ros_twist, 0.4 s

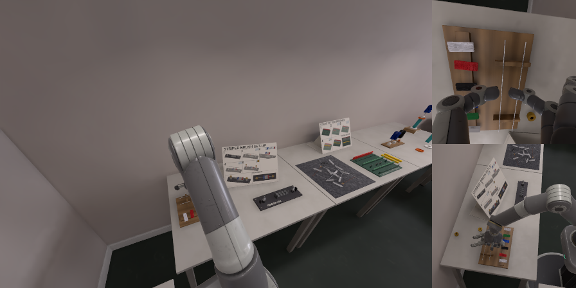R 605 -25 71, 9 -1 -100, 99 -11 9, 16, tips 0 -21 158, 30 123 159, 0 18 160, -30 123 159. Camera 20 117 850, 75 -38 -55, -45 -89 0

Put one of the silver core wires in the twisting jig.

twist: {linear: {x: 0.001, y: 0.001, z: -0.004}, angular: {x: 0.01, y: -0.02, z: -0.03}}
gripper: {position: 0.016}
thumb: {thumb_x: 0.000, thumb_y: 0.000, thumb_z: 0.000}
index: {index_x: 0.000, index_y: 0.000, index_z: 0.000}
middle: {middle_x: 0.000, middle_y: 0.000, middle_z: 0.000}
ring: {ring_x: 0.000, ring_y: 0.000, ring_z: 0.000}
